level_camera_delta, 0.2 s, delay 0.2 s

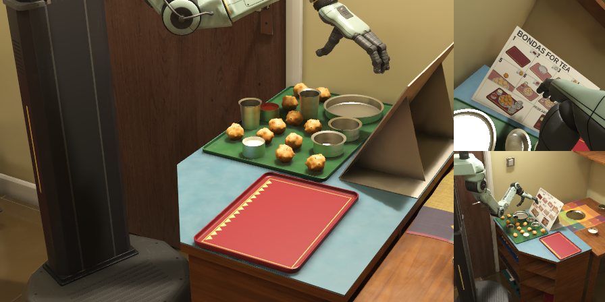R 298 677 1854, -1 100 -1, 75 0 -66, 115, tips 19 -41 128, 27 153 128, 5 154 129, -16 154 124. Camera 861, -2 44 90, 100 3 0

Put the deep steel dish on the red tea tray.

R521548571500493499500t501499499i500500500m500500499r500500500
